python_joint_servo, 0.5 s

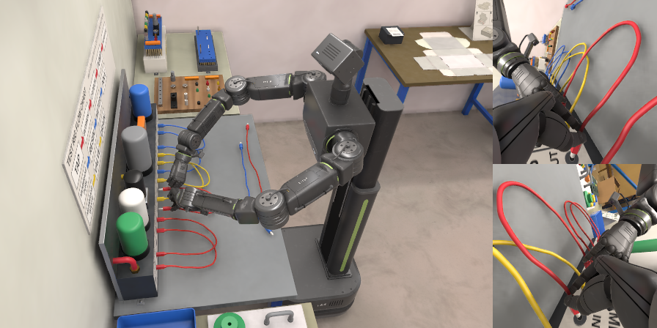R joints 80 20 -100 66 99 -28 -63, 654 -7 66, 52 -1 -85, -2 100 -2, 0, tips 12 32 104, 13 48 105, 5 37 56, -8 35 50, -18 34 45. L joints 79 31 -99 68 118 -32 -91, 654 94 66, 54 -5 -84, 12 99 2, 0, tips 12 -30 105, 14 -45 106, 5 -38 52, -9 -36 47, -18 -35 43. Torso joints 711. Base. Camera 571 1131 1279, -13 -71 -69, -99 14 4
right.servo_j([1.390, 0.351, -1.753, 1.158, 1.727, -0.487, -1.105])
right.gripper.move(0.000)
right.move_thumb(0.012, 0.032, 0.104)
right.move_index(0.013, 0.048, 0.105)
right.move_middle(0.005, 0.037, 0.056)
right.move_ring(-0.008, 0.035, 0.050)
right.move_little(-0.018, 0.034, 0.045)
left.servo_j([1.373, 0.548, -1.720, 1.191, 2.053, -0.559, -1.589])
left.gripper.move(0.000)
left.move_thumb(0.012, -0.030, 0.105)
left.move_index(0.014, -0.045, 0.106)
left.move_middle(0.005, -0.038, 0.052)
left.move_ring(-0.009, -0.036, 0.047)
left.move_little(-0.018, -0.035, 0.043)
torso.move(0.711)
base.move(0.000, 0.000, 0.000)

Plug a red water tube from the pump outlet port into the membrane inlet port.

right.servo_j([1.373, 0.321, -1.715, 1.086, 1.765, -0.518, -1.177])
right.move_thumb(0.013, 0.039, 0.102)
right.move_index(0.015, 0.041, 0.103)
right.move_middle(0.005, 0.037, 0.057)
left.servo_j([1.353, 0.513, -1.686, 1.113, 2.075, -0.593, -1.640])
left.move_thumb(0.014, -0.042, 0.101)
left.move_index(0.016, -0.032, 0.101)
left.move_middle(0.006, -0.038, 0.052)
left.move_ring(-0.009, -0.035, 0.047)
